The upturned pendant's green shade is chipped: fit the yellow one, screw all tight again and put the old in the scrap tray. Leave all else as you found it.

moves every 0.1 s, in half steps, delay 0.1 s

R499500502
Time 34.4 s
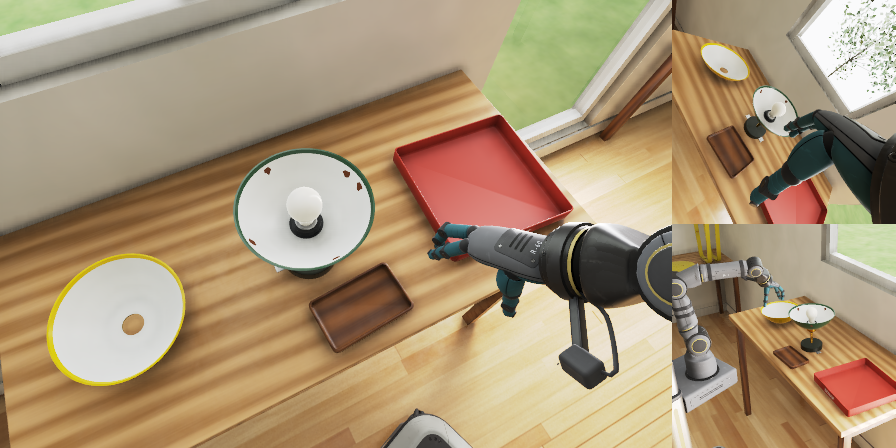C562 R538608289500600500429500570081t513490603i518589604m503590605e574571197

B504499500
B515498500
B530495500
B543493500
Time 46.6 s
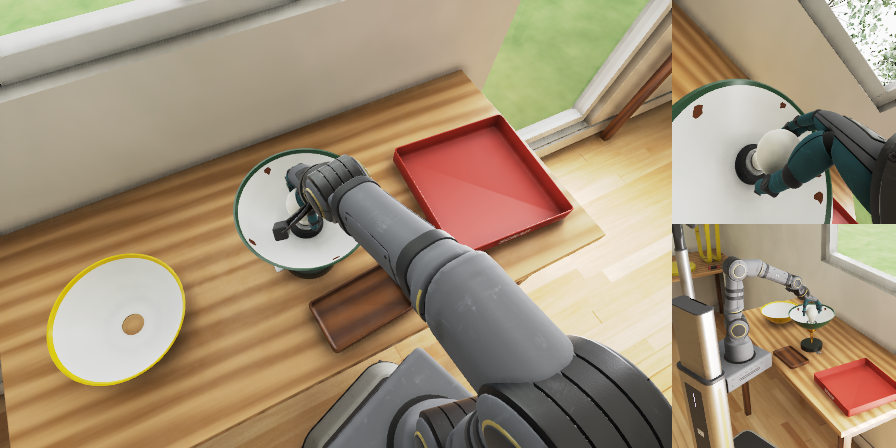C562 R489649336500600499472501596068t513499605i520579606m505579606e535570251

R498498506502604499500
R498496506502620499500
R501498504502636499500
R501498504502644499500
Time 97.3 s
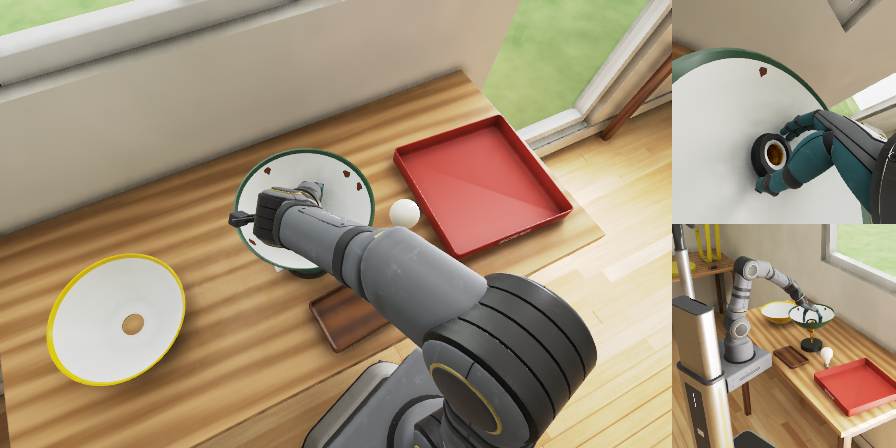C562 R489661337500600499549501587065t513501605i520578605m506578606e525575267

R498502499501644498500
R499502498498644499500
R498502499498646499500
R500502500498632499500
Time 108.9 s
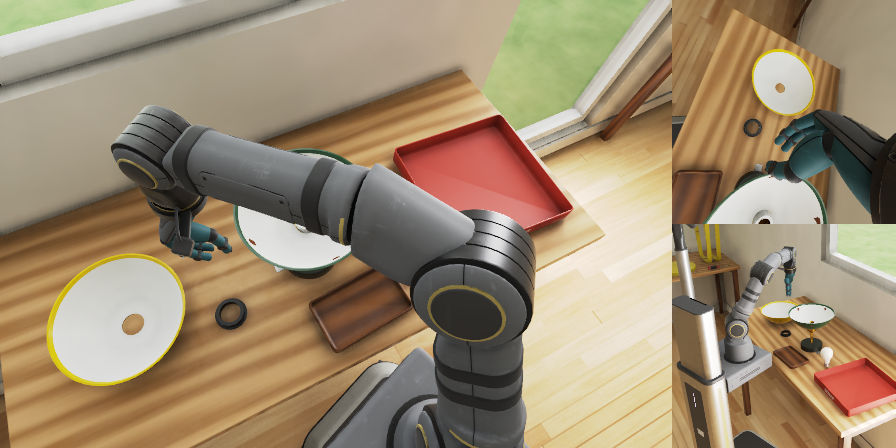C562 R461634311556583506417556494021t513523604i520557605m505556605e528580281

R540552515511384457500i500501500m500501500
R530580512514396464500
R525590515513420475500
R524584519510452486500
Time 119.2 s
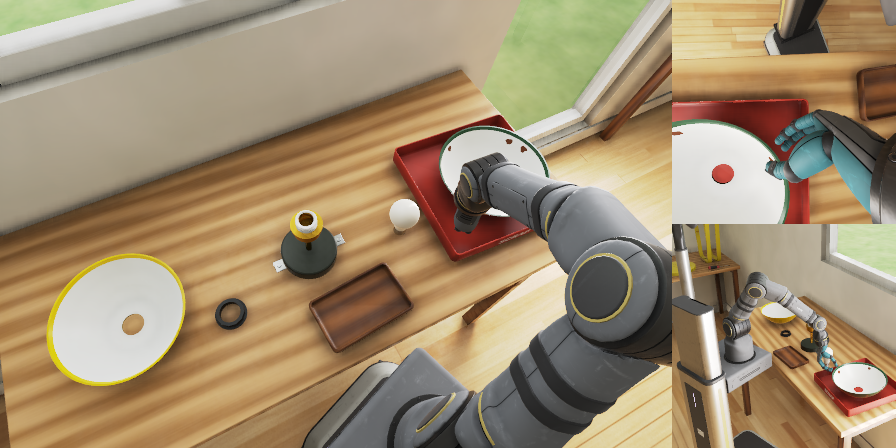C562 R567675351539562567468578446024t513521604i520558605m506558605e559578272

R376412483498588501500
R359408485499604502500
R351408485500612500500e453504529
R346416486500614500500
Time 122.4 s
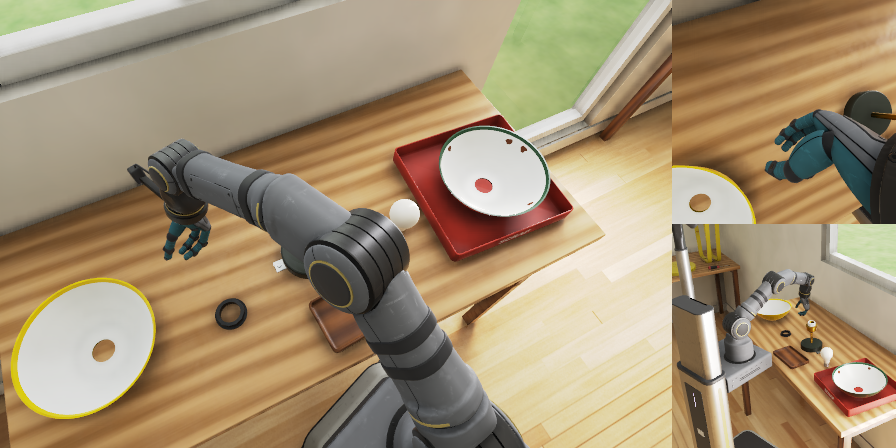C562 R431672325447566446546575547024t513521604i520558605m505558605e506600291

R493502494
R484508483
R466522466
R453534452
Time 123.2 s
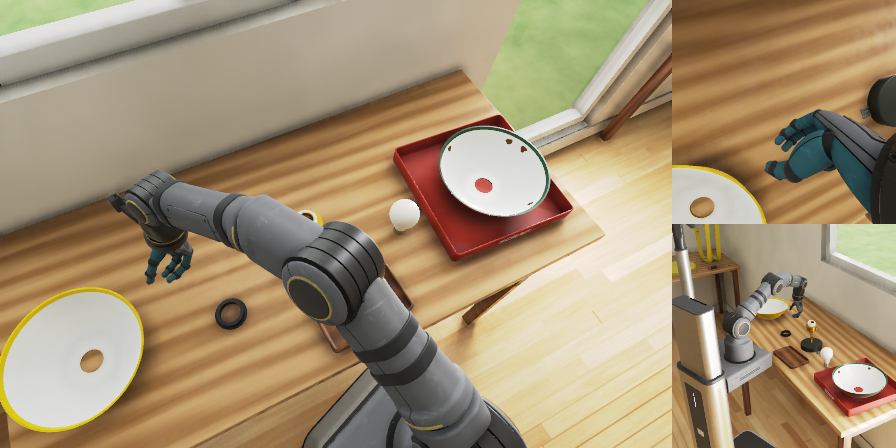C562 R421682315448566446546575547024t513521604i520558605m505558605e499605289

R482540481
R487532486
R494520492
hold
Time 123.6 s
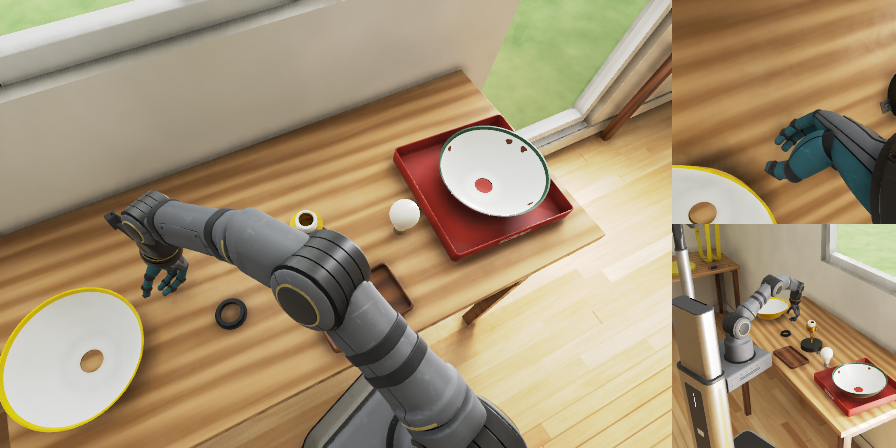C562 R418688312448566446546575547024t513521604i520558605m505558605e497608289

R501502498
hold
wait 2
R506486508e511496507
R511472513
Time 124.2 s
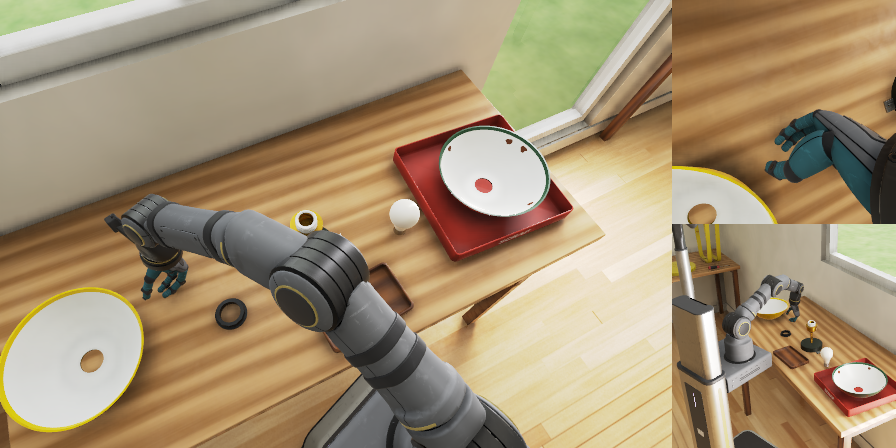C562 R418688312447566446546575547024t513521604i520558605m505558605e497608289

R520456520
R523448523
R522446520
R515450512500502500500
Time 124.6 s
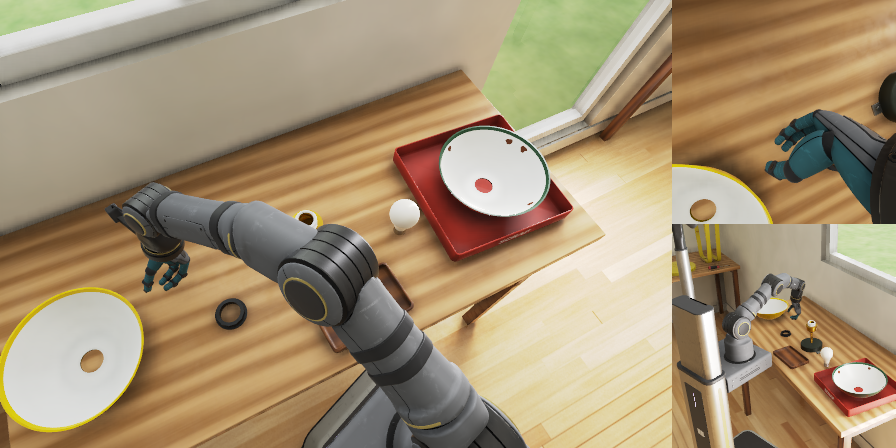C562 R421681315447566446546575547024t513521604i520558605m505558605e500604289

R496466482499506502500
R476486452499510502500
R457512428500512500500
R448532422500512500500
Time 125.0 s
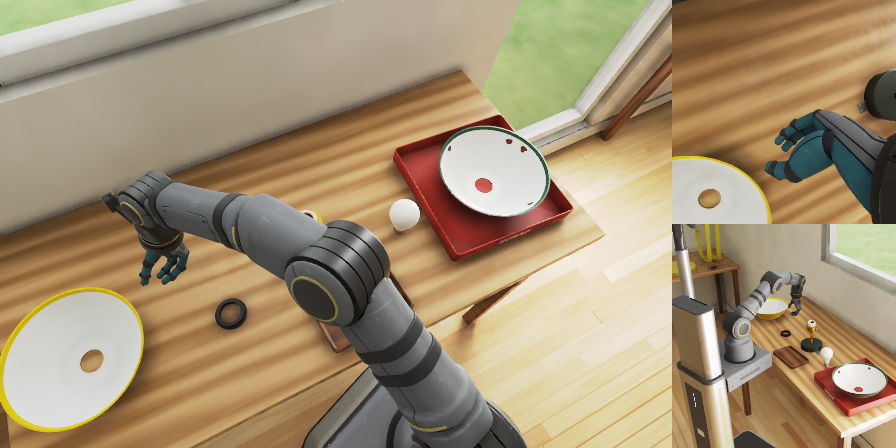C562 R419676311445565448547576545024t513521604i520558605m505558605e500600286

R453546438
R462552457
R474548474
R482540483
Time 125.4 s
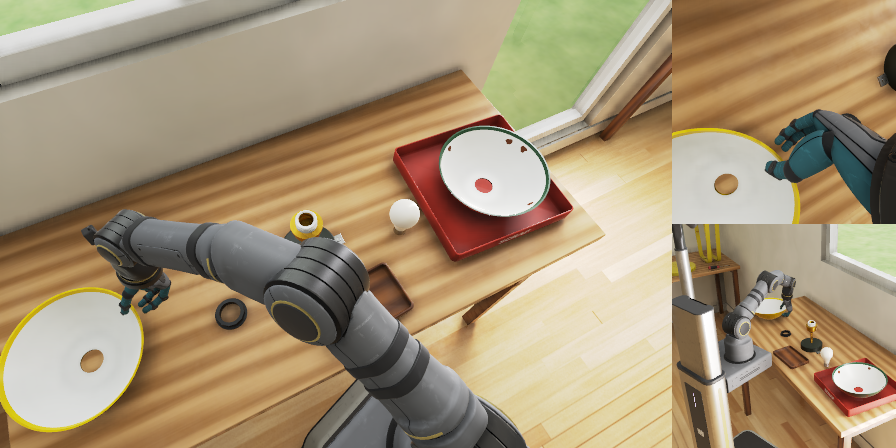C562 R412684301443565451549576543024t513521604i520558605m505558605e494604283

R488526491
R495512495
hold
hold
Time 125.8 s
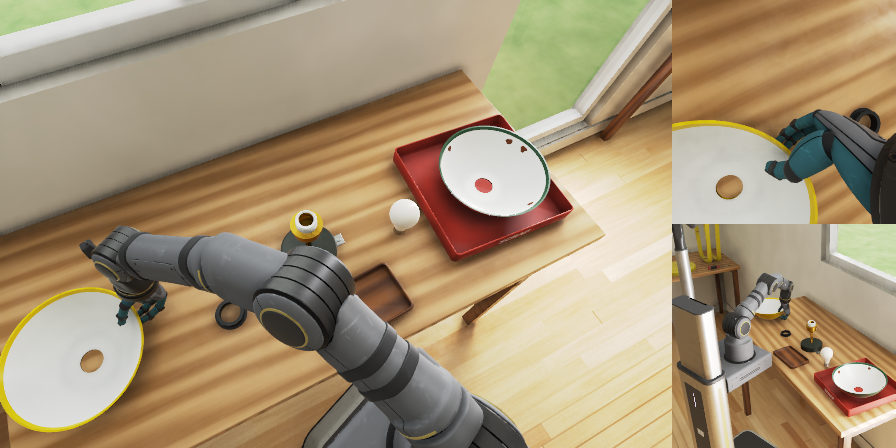C562 R410688299443565451549576543024t513521604i520558605m505558605e493606283

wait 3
Rt500505500i500495500m500495500
hold
Rt500505500i500495500
Rt500504500i500495500m500495500
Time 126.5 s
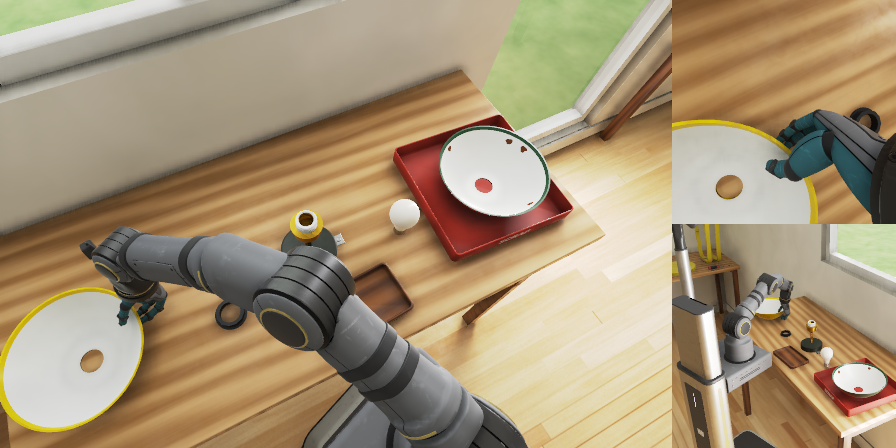C562 R410688299443565451549576543016t513525605i520554605m505554605e493606283

Rt500504500i500495500m500495500
Rt500504500i500495500m500495500
Rt500504500i500495500m500495500
Rt500505500i500495500m500495500
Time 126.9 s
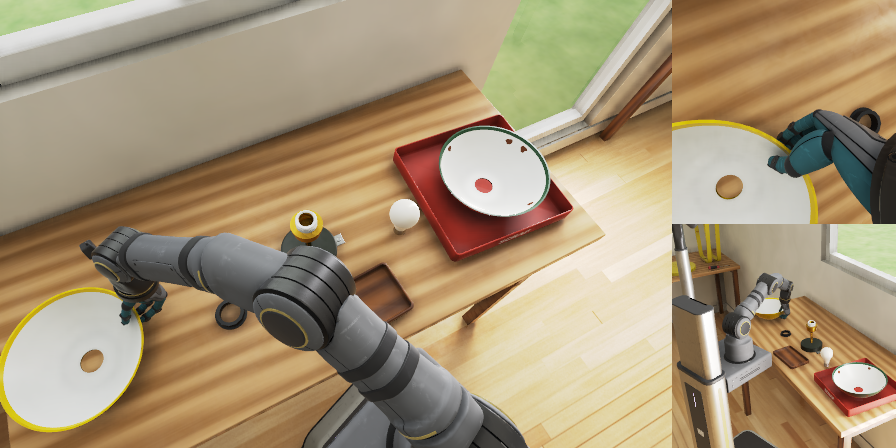C562 R410688299443565451549576543007t513529605i520548605m505549605e493606283

Rt500505500i500495500m500495500
Rt500505500m501500500
R500494500497500503500t500504499i499498499m500498499
R502484501491500512500t501509496i498495497m500496497
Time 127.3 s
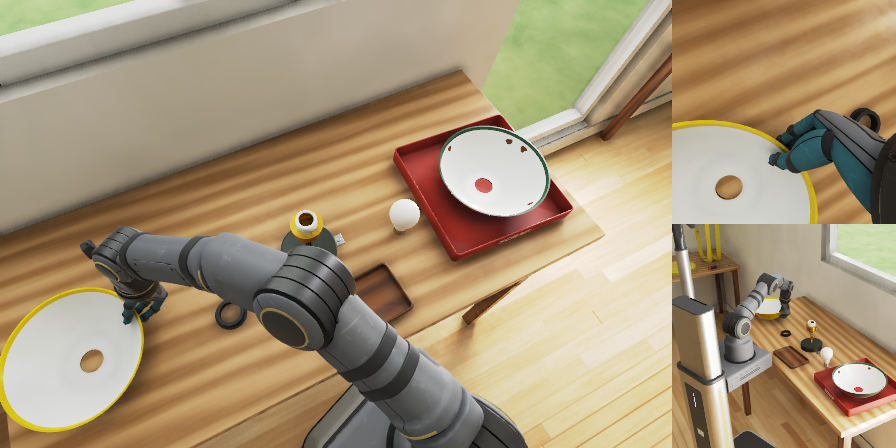C562 R410688300443565451549576543002t513531605i521545606m506547606e493606283

R501470502488500515500t501513494i498493496m499493496
R501452502489500511500
R507442506494500507500i498492497
R518440509
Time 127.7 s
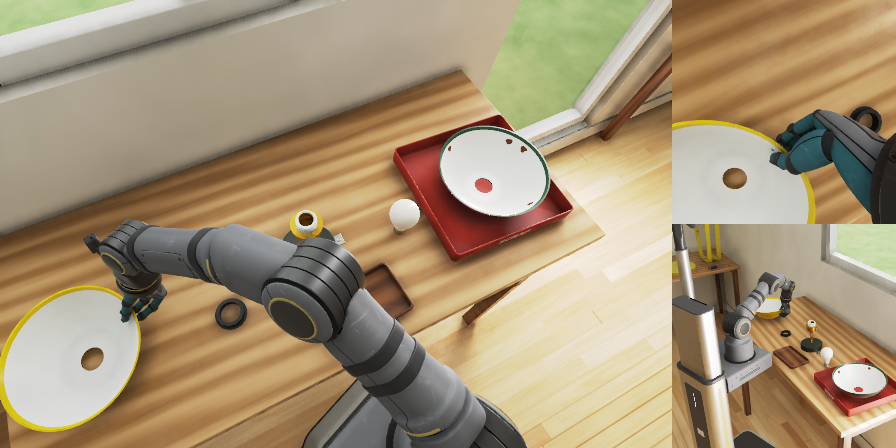C562 R410683300439559447545581539001t513533604i520546605m505547605e496603285

R541442523
R571446538e558452514
R597450555
R613450563
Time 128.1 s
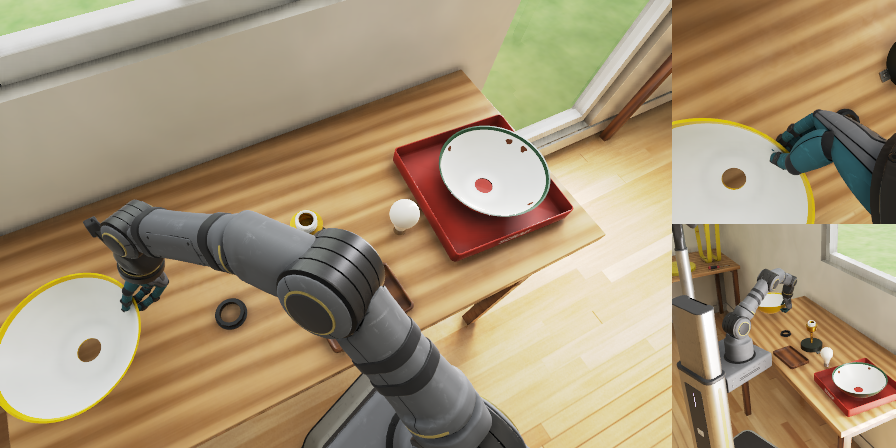C562 R417674304438559447544581539001t513533604i520546606m505547605e505595286

R623450568
R625448568
R626448569
R626448569
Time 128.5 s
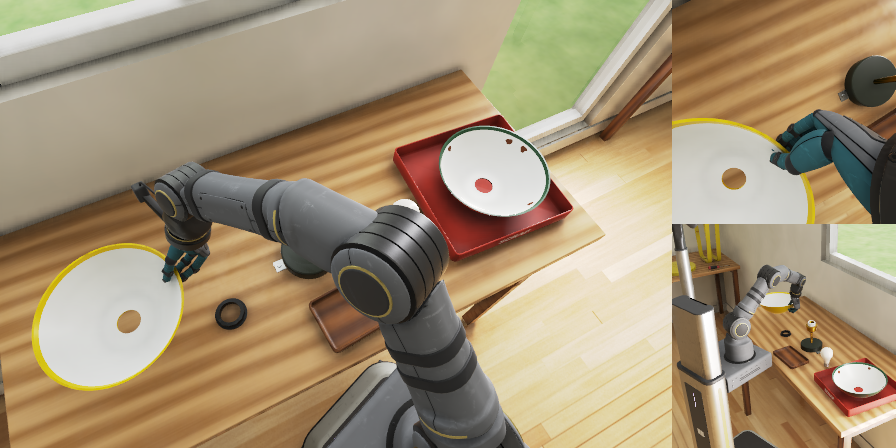C562 R437666315438559448544581539001t513533604i520546606m505547605e518587285

R628448570
R628448570
R628448571
R626448571e552490499
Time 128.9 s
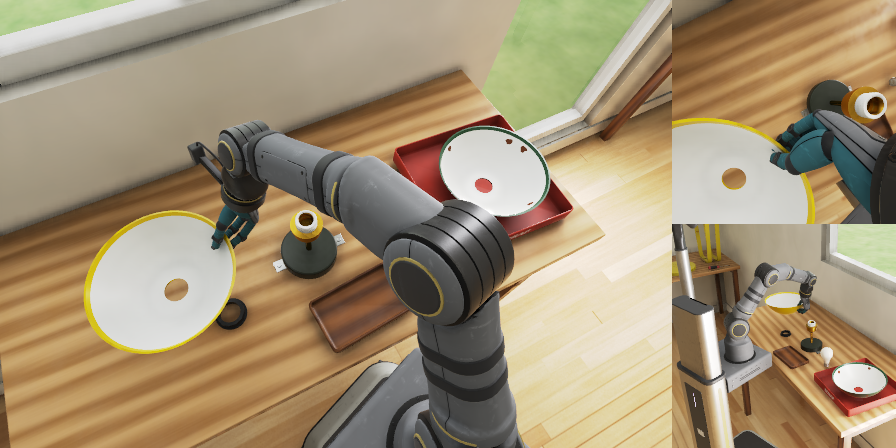C562 R458657326438559448544581539001t513533604i520546606m505547605e528582283

R626448571
R626448569
R626448569
R625448569
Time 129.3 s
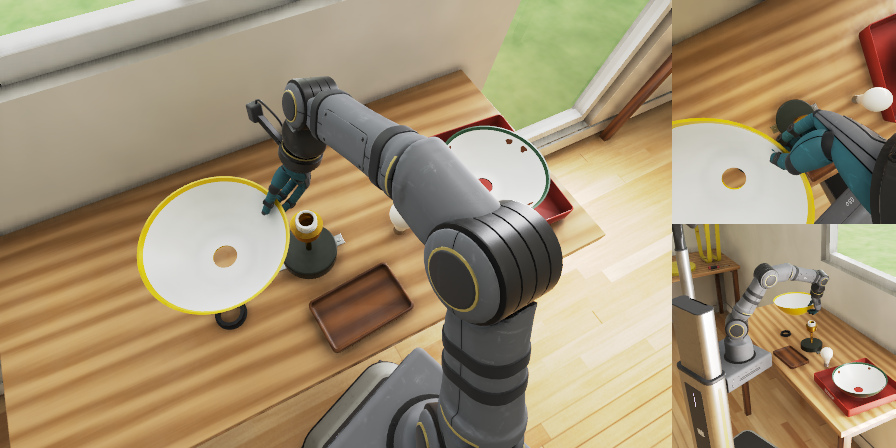C562 R479649338438559447544581539001t513533604i520546606m505547605e535581283

R621450567
R614454562
R600468554
R578488542
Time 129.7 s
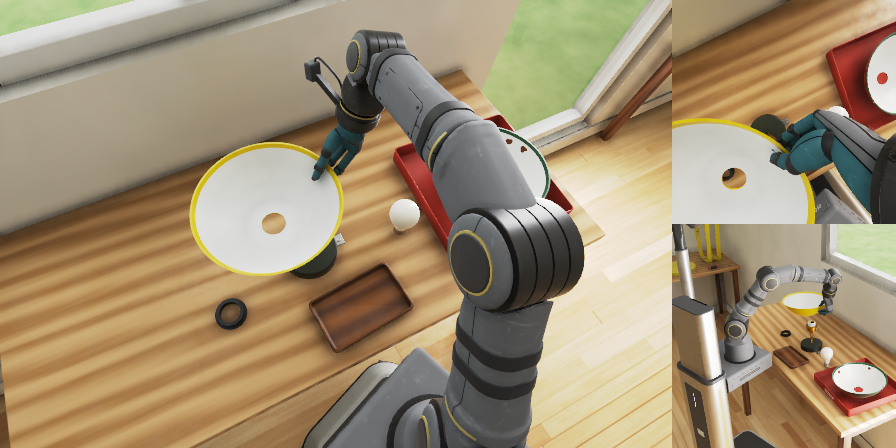C562 R499641349439559447544581539001t513533604i520546606m505547605e540583287

R550510528
R527528515
R511538507
R502538501
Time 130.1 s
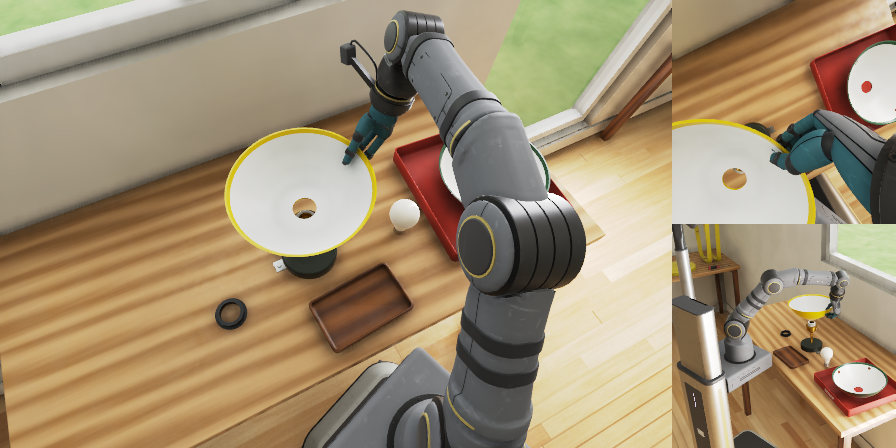C562 R508642354439559447544581539001t513533604i520546606m505547605e542586290

R500528500
R500514500t500511496i499491496
hold
R500500500498500501500
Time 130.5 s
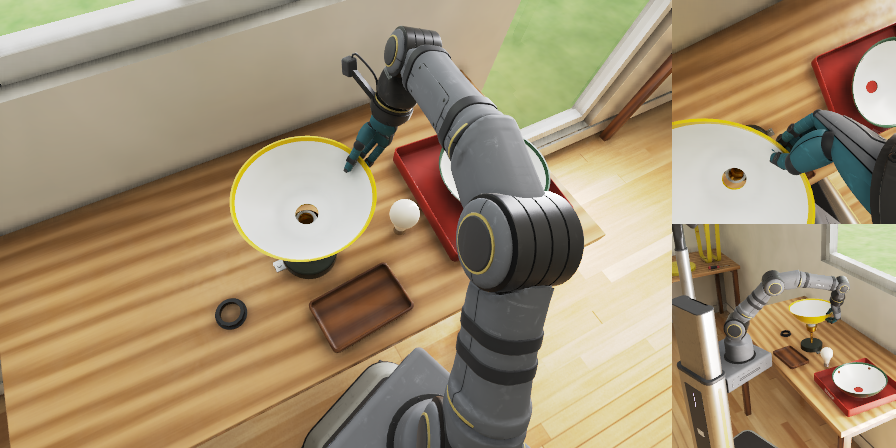C562 R508647354439559447544581539001t513533604i520546605m505547605e542586290

hold
hold
hold
hold
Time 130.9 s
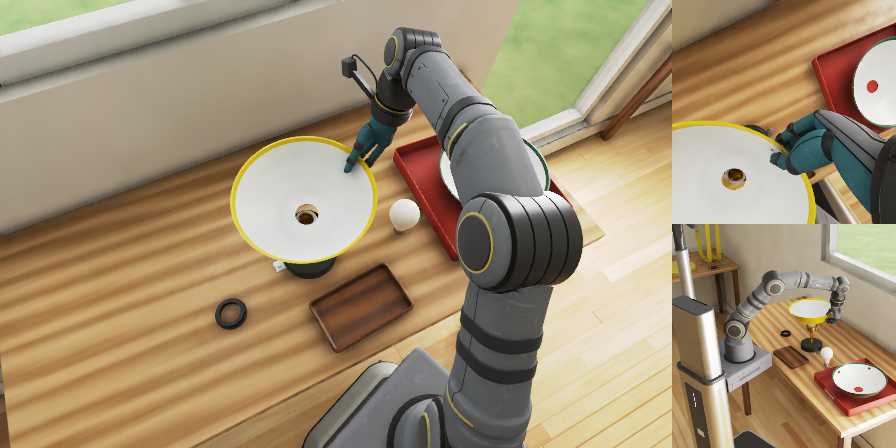C562 R508647354439559447544581538001t513533604i521546605m505547605e542587290

R500504500
R500510500
R500514500
R500512500
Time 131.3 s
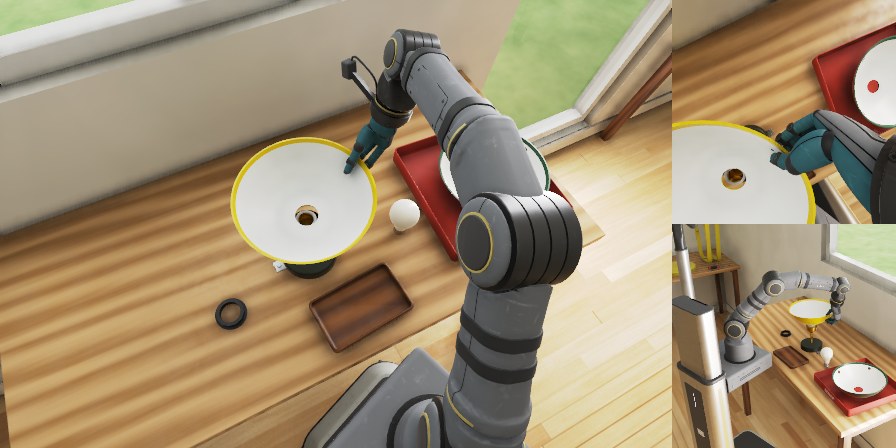C562 R508649354439559447544581538001t513533604i521546605m505547605e542587291

R500512500
R500512500
R500514500
R499516498t501511496i497492497m499493497e509504505
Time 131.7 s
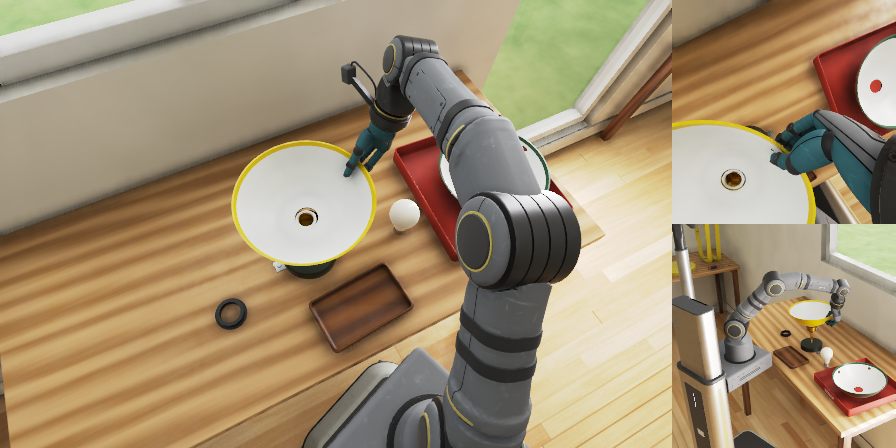C562 R508651354439558447544581538000t513533604i521546605m505546605e542587291

R497520497
R497520497
R499514498
hold
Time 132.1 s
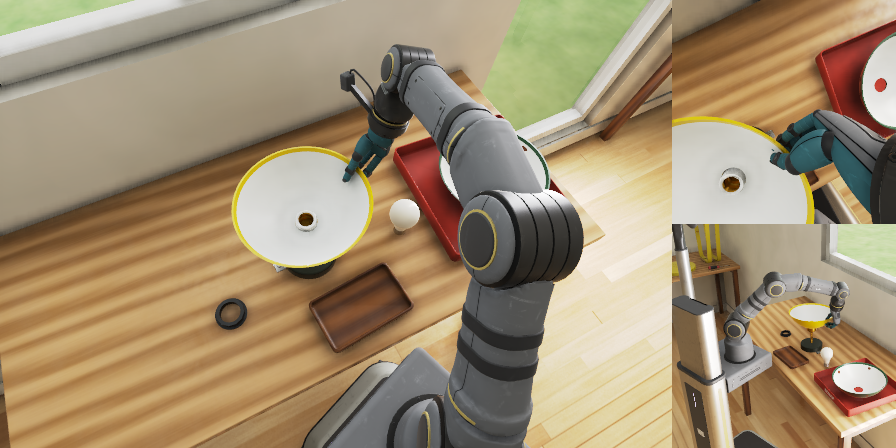C562 R508655354439558447544581538001t513533604i520546605m505546605e543588292

hold
R500498500
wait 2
Rt501505499i499495499m500497499
Rt500501500i500499500m500499500
R501496502t500499500i500501500m500501500
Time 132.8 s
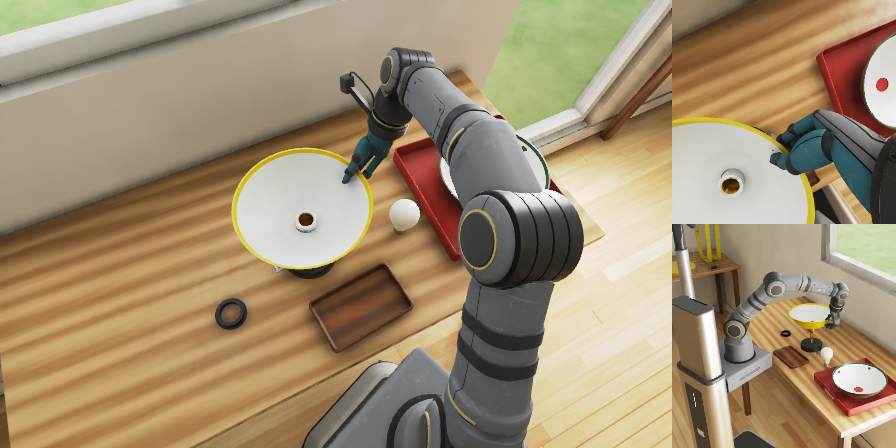C562 R508655353439558447544581538002t513532604i520547606m505547605e543588292

Rt500499500i500502500m500502500
R501496502t500498499i500502499m500502499
R502494501i500503499m500502499
R507484506t500491500i500510499m500509499
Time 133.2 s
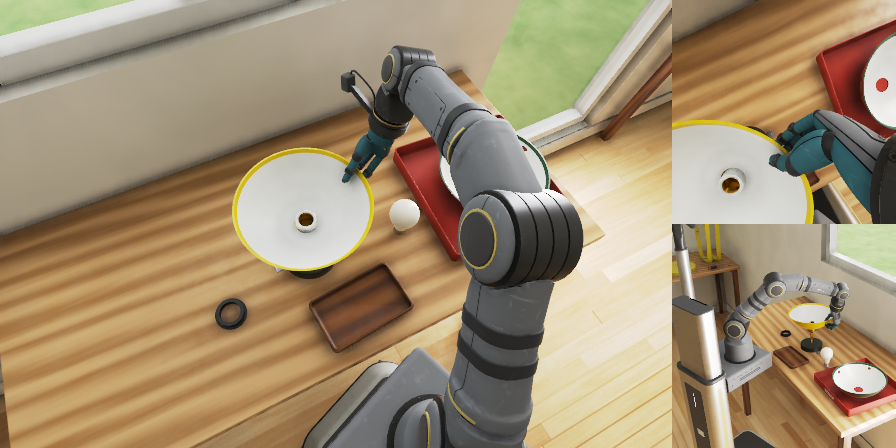C562 R508654354438558447544582538007t513530604i520549605m505550605e543588292

R513470512t500486501i500516500m500516500
R522452520t500481501i500518500m500520500
R529438524501500498500t500480500i500518500m501519500
R523428521503496497500t500481500i500516500m501516500
